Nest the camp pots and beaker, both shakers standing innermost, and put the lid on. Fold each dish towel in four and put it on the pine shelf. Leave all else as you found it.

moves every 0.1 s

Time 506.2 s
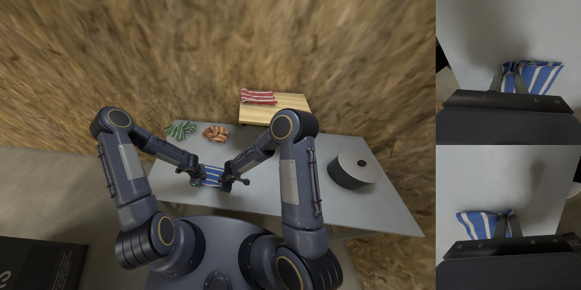C551 R510691331489599509483507402011e551563318 L479692337513599505517493598019e422573330 E508552

R503502504501500500495 L501502503501500500490
R503501504501500499495 L500502504501500500492
R503502503501500499500 L500501504501500500492
R502502503 L500502503501500500492
hold
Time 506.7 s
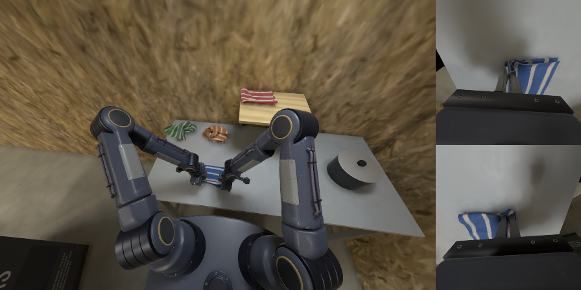C551 R511691333489599510483508402005e551563319 L480691338514599507517491598007e423573330 E508552

R502501500500501500490 L499501501
hold
R502502499
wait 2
R502502499500500499500
R502501499 L499500500
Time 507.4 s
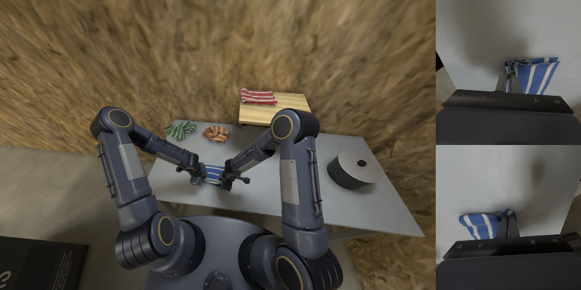C551 R511691333489599511482509402003e551563318 L480691339514599507517491598007e422573330 E508552

R502499499 L499498500
R502495500500499499500 L500494501
R502492501 L500490502501499501495
R502488502 L501487503
R502486503501499499500 L501486503501499500500
